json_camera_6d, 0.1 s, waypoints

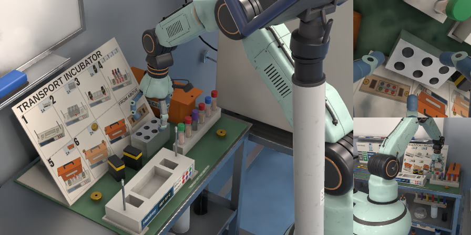R -65 -1 1675, -8 81 57, -58 43 -69, 84, tips 0 -50 147, 43 25 147, -43 25 147. Base. Camera 1884, 0 -80 -60
{"arm": {"position": [-0.065, -0.001, 1.675], "rotation": [0.814, 0.388, -0.433, -0.575, 0.431, -0.695], "gripper": 0.084, "thumb": [0.000, -0.050, 0.147], "index": [0.043, 0.025, 0.147], "middle": [-0.043, 0.025, 0.147]}, "base": [0.000, 0.000, 0.000]}

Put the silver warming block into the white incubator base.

{"arm": {"position": [-0.066, 0.026, 1.695], "rotation": [0.811, 0.385, -0.441, -0.580, 0.429, -0.693], "gripper": 0.084, "thumb": [0.000, -0.050, 0.147], "index": [0.043, 0.025, 0.147], "middle": [-0.043, 0.025, 0.147]}, "base": [0.000, 0.000, 0.000]}
